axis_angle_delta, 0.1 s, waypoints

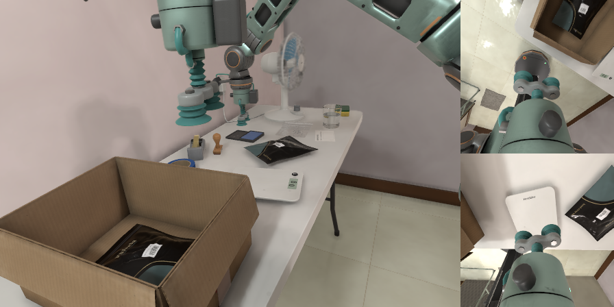R 534 -526 213, -1 1 -100, -3 -100 -1, 40. L 457 42 405, 0 0 -100, 0 -100 0, 40. Camera 362 298 478, 24 -88 -40, -97 -23 -8

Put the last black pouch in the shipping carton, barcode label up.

right position: -3.7 -9.3 -2.7; rotation: -0.02 -0.09 -1.00 2.3
left position: 0.0 0.0 0.0
